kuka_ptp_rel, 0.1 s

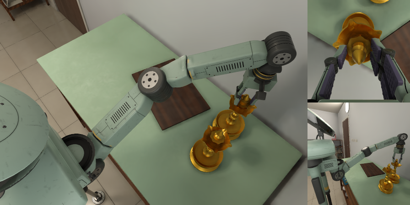R joints -6 114 79 47 78 115 98, 799 -214 241, -1 0 -100, -58 82 1, 44. Torso joints 620. Base. Camera 278 -312 901, 34 40 -85, 75 -66 -1

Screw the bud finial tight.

GRIP(51.9)
